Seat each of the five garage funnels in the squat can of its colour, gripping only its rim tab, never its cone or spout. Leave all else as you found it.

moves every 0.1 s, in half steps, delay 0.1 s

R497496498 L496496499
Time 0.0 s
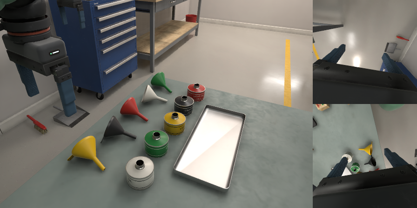C532 R449558346500600500417500555110e424503222 L407563510500600500417500555110e282525494

R498498499
R497498500 L497494500
Re513498510 L498490499e515500497
Re513494510 L498486499e515494497
Re514492508 L496482499e514492496
R497498498e515492510 L496480499e515490497
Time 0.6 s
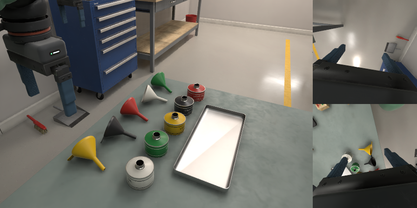C532 R450558346500600500417500555110e424502222 L407561510500600500417500555110e282524494

Re515488510 L497476500e515486497
Re515484510 L497474500e515482497
Re517484511 L496470499e515480497
Re518482509 L496466499e515476497
Re518482509 L497466498e515474497
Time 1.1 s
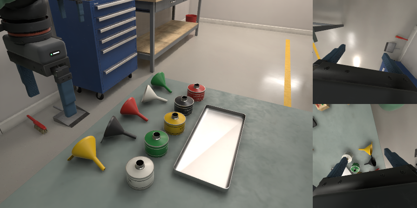C532 R450558346500600500417500555110e425497222 L407555510500600500417500555110e282517494

Re518480512 L498464499e517472495
Re518480512 L497460500e517472495
Re520480511 L496458499e515470497
Re521476512 L496456499e515466497
Re521474512 L496454499e517464495
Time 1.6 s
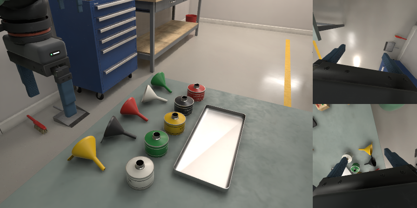C532 R450559346500600500417500555110e427490222 L407545510500600500417500555110e282508494

Re521476512 L498454499e517464495
Re523476513 L498454499e517464495
Re523476513 L496454499e517464495
Re523478513 L496452499e517464495
Re524480514 L496452499e517464495
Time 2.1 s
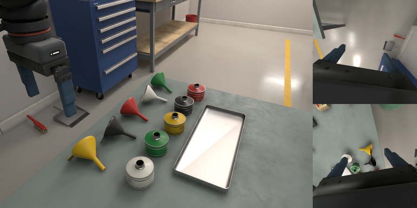C532 R450559346500600500417500555110e429480223 L407533510500600500417500555110e282495494

Re524480514 L497450500e518464494
Re524480514 L497450500e518464494
Re524482514 L497454498e517466495
Re524482514 L496456499e517464495
Re524484514 L496456499e517464495
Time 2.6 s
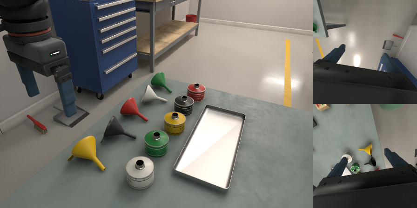C532 R450559346500600500417500555110e432471224 L407520510500600500417500555110e282483494

Re524486514 L496458499e517468495
Re524488514 L496460499e518470497
Re524490514 L496464499e518470497
Re524494514 L498466499e519472495
Re521498512 L498468499e519478495
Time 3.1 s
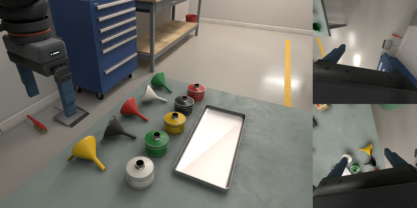C532 R449559346500600500417500555110e435463226 L407510510500600500417500555110e282472494

Re520500511 L497470498e518482494
Re520504511 L496472499e517484495
Re520506511 L496476499e518486494
Re518508509 L496480499e519490495
R497494500 L496482499e519494495
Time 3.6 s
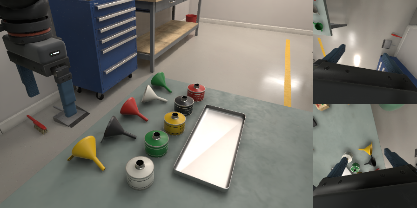C532 R449559346500600500417500555110e438459228 L407503510500600500417500555110e282465494

L496486499e519498495
L496490499e518502494
hold
hold
hold
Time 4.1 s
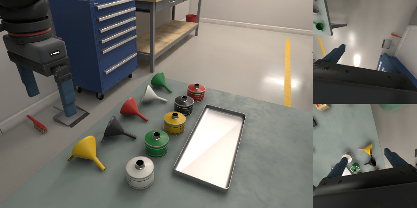C532 R449559346500600500417500555110e438458228 L407500510500600500417500555110e282463494

hold
R508502519499496502460
R518510542498492506460
R523516551498492509460
R525516556498492506460
R522514553498492506460
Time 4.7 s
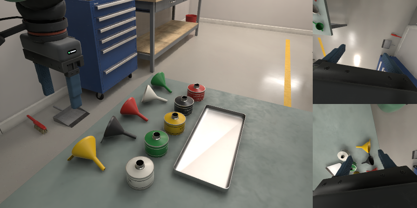C532 R453561354496600499414497552069e446472232 L407500510500600500417500555110e282463494

R518510545498492506467
R514508540499492504500
R515510542500492503500
R520514552499492504500 L496496499
R525518561498490506500 L498498499
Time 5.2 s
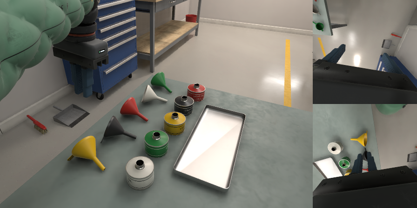C532 R459565367490599497411493545015e455514242 L407500510500600500417500555110e281463494

R531522576497488508500
R537526588497486508500
R540528598498484509500
R542528605498484509500
R543526603498484509500
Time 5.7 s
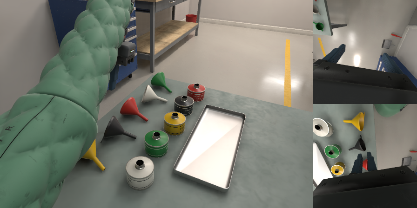C532 R470572389482598493407485534015e458547272 L408501510500600500417500555110e282463494

R543528603498484509500
R545530605501482508500
R546530603501484508500e498510637
R544528599499486507500e498496634
R540528594499486507500e500480625 L496496499
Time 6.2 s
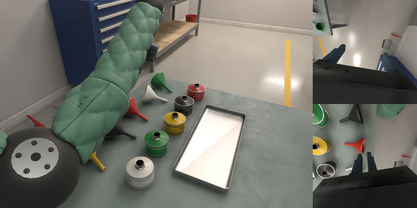C532 R482581418473595488405476520015e458557307 L407500510500600500417500555110e281462494

R537530588502486507500e507454613
R538528581503486505500e508436606
R535526569502488504500e503436602
R528524555500492503500e495450593
R519516533502496501500e490476571
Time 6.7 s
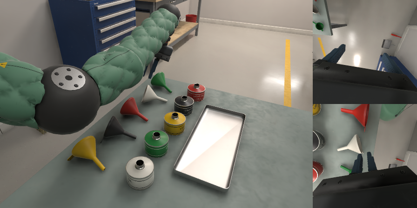C532 R492591442467593483406467507015e460545334 L407500510500600500417500555110e281462494

R510504513e491492544
R503498500
hold
R497496498 L496496499
hold
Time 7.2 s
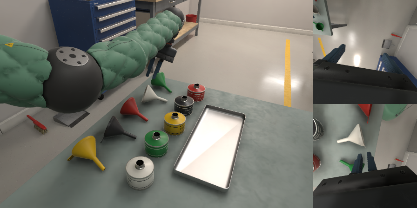C532 R495594447466592483406466505015e460541340 L407500510500600500417500555110e281462494

hold
R496494499
hold
R497494498
hold
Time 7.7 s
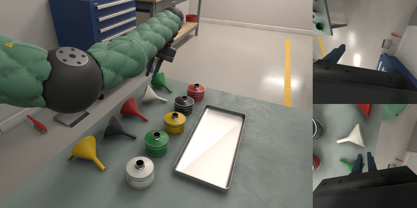C532 R495593447466593483406467505015e460541340 L407500510500600500417500555110e281462494

hold
R490512497
R485530493
R480542489
R479548488
R480546489
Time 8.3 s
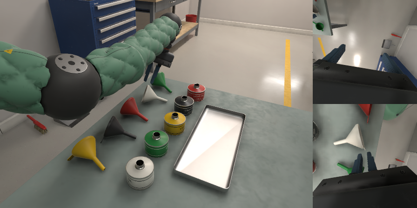C532 R492600446466593483406467505015e459544338 L407500510500600500417500555110e281462494

R482538491
R485524493
R490512497
R494504498
hold
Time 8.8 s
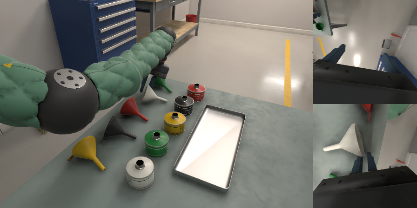C532 R489609444466593483406467505015e458549335 L407500510500600500417500555110e281462494

hold
R498496499500500500485
hold
hold
hold
R496494499
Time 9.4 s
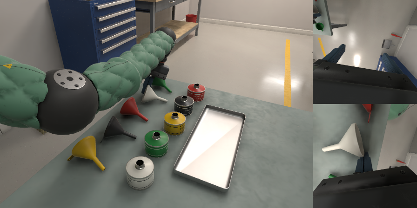C532 R489610444466593483406467505001e458549335 L407500510500600500417500555110e281462494

R496482499
R498470496501496498500
R500464484502484494500
R501466467503468487500
R505472453503454480500e515474468
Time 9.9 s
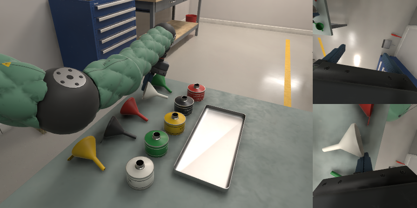C532 R489605442469593482405468500000e459547333 L407500510500600500417500555110e281462494

R508474442503444477500
R512476433502438476500
R512482430500436477500
R515482423497434475500
R517482421493434474500
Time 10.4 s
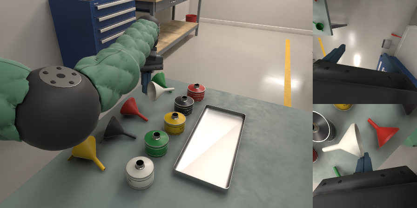C532 R492599426501597476414489449000e465539314 L407500510500600500417500555110e281462494

R516482418489436476500
R516482416484436475500
R516482416480438474500
R515480414476440476500e500466433
R513480413472442475500e497466433
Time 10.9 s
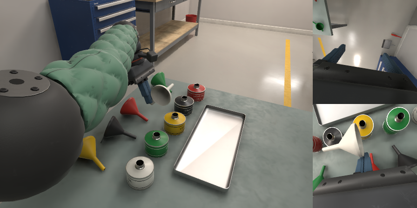C532 R497595404540589478458496409000e467529290 L407500510500600500417500555110e281462494

R512478415469446475500e494468434
R509476415464448474500
R507474414460452473500
R505474414457456474500
R502470414454458474500
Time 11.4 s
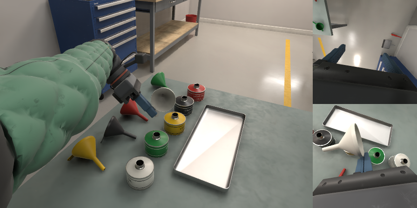C532 R501590379570569481505469405000e464519267 L407500510500600500417500555110e281462494

R499468415450462473500
R496468418448464472500
R494466421448468472500
R492464420447470470500
R491466424446474472500
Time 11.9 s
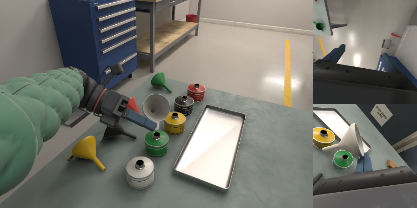C532 R501582356591539485521426437000e458510248 L407500510500600500417500555110e282463494

R490466428448476472500
R490468433450478473500
R487470439450480473500
R487474452459484478500
R489480463468488482500
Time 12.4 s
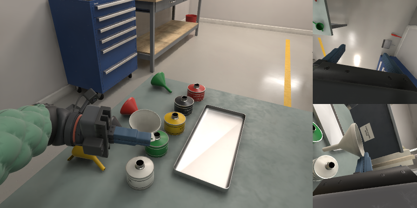C532 R499574337600509496508401485000e450502232 L407500510500600500417500555110e282463494

R493486479483494489500
hold
hold
hold
R494506498
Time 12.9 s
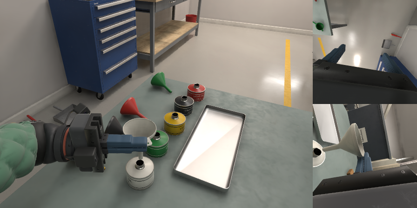C532 R497571332600500501500400500000e447499228 L407500510500600500417500555110e282463494

R491518498498500499500
R493534499
R498546499
R498550499
R497542500
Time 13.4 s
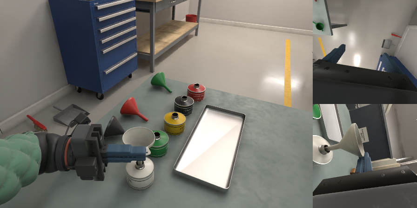C532 R497579332600500501500400501000e449502232 L407500510500600500417500555110e282463494

R496528499
R496514499
hold
hold
R498498499
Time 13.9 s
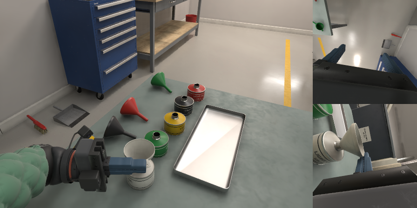C532 R497587332600499500499400501000e451506235 L407500510500600500417500555110e282463494

hold
R497498500500498500515
hold
hold
hold
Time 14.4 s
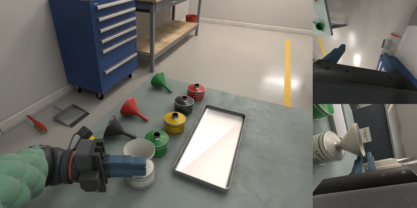C532 R497587332600500501500400500016e451506235 L407500510500600500417500555110e282463494

hold
hold
R484492495
R470490489500502503500
R470500484506506515500
R475514480512510527500
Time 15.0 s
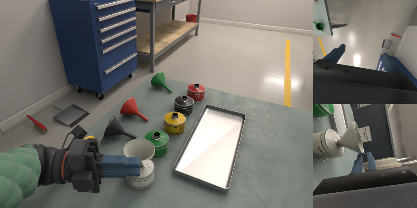C532 R493586331600502500502400500016e451505234 L407500510500600500417500555110e282463494

R478526483516514541500
R479532488520518552500
R477534497524518557500
R471534510527516560500
R465530518527514562500e489490481
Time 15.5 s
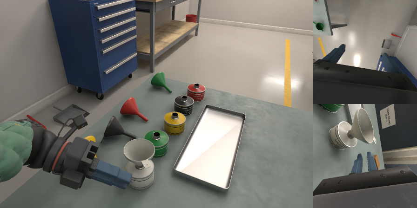C532 R487595328588546491543412479016e448499229 L407500510500600500417500555110e282463494

R457524525530512562500e486494479
R448516530533512562500
R441508532531512561500
R434502534532510559500
R432494538535510556500
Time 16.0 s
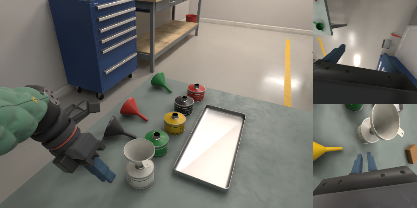C532 R474601336548588502578459452016e443495223 L407500510500600500417500555110e282463494

R426488535534510553500
R424480534534510550500
R425476533532510546500e487498484
R428474530529510541500e488502486
R437476524525508533500e492502491
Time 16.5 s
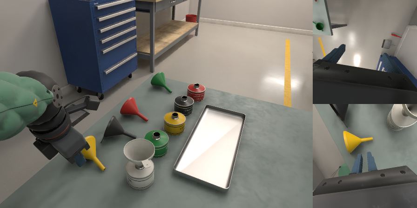C532 R454597346505595529578515439016e437491216 L407500510500600500417500555110e282463494

R449480519520508526500
R470488509512504514500
hold
hold
hold
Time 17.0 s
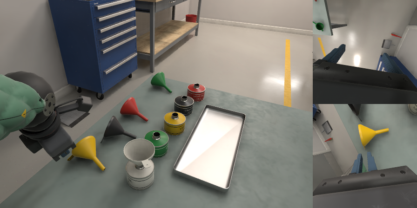C532 R446594349492591541572534439016e434490213 L407500510500600500417500555110e282463494

hold
hold
R495512506
R493528512
R492542519
R493550522
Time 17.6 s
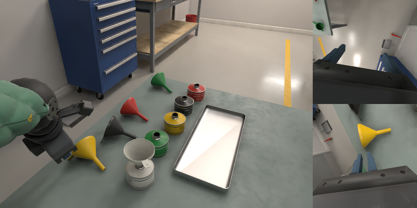C532 R445599351492591541572534439016e436491215 L407500510500600500417500555110e282463494

R493546522
R493536518
R494524511
R495512506
R497504500
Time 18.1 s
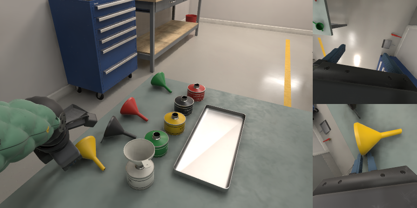C532 R444609356492591541572534439016e443496223 L407500510500600500417500555110e282463494

hold
hold
R497496500
R497496500500500500485
hold
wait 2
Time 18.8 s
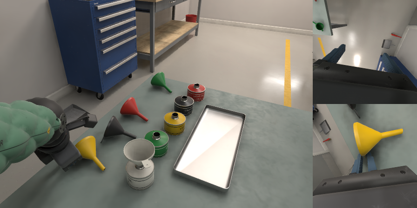C532 R444610356492591541572534439005e444497224 L407500510500600500417500555110e282463494

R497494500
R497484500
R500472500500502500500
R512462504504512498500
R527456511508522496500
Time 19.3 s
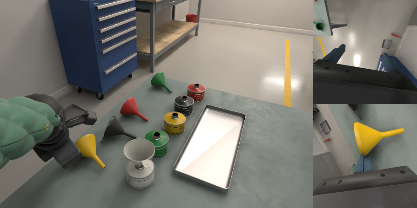C532 R445607356492591541571534439001e443496223 L407500510500600500417500555110e282463494

R539456521511528496500
R549460529514534496500
R551464536518536494500
R552466544521538493500e514522514
R553468550522538495500
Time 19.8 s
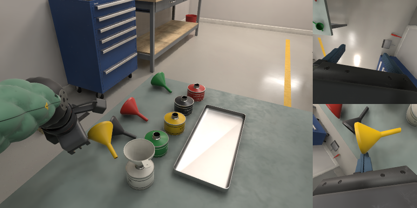C532 R456597363508586551554539425000e441495221 L407500510500600500417500555110e282463494

R551468551523534493500
R553468550526534493500
R552468547528534494500
R552468547529532495500
R551466545531530494500
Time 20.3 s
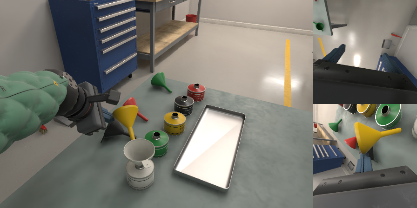C532 R472589377532571562529555422000e445499226 L407500510500600500417500555110e282463494

R552464544532528495500
R552466541535526497500
R551468538538524497500
R553468540538524497500
R551470538541522500500
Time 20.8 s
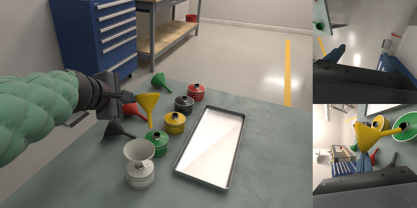C532 R487581389551548571513577438000e451503234 L407500510500600500417500555110e282463494

R549474534543522501500
R549476531543520501500
R546478529543518501500
R542480528543516501500e528522561
R538482523542514502500e525520558
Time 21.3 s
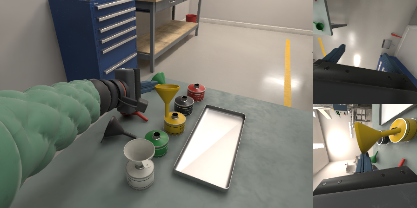C532 R502574399565520573503596472000e456507245 L407500510500600500417500555110e282463494

R533482519536510500500e522520553
R523488513527508501500
R512488507516504500500
hold
hold
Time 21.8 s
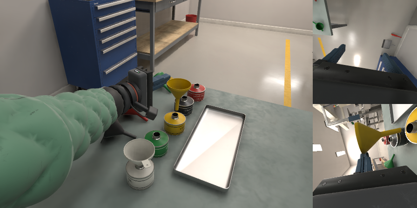C532 R510572404571500571500600500000e460510253 L407500510500600500417500555110e282463494

hold
R492496494501502498500
R489498491
R491506493501500498500
R492516494
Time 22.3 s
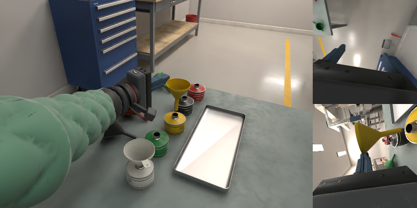C532 R509572403572499570501600501000e460510253 L407500510500600500417500555110e282463494

R494532498
R496544499
R497548500
R498544499
R498530499
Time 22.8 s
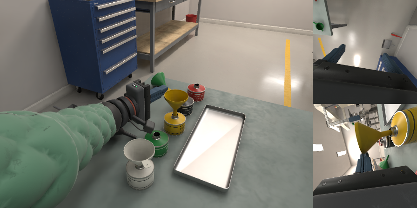C532 R509582402571498570501600501000e461514257 L407500510500600500417500555110e282463494

R497516498
hold
hold
hold
hold
hold
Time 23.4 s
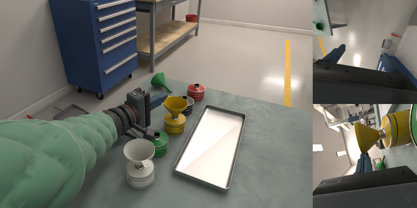C532 R509587402571498570501600501000e462516258 L407500510500600500417500555110e281463494

R497496500500500500515
hold
hold
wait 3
R485492493
R473486489500500503500
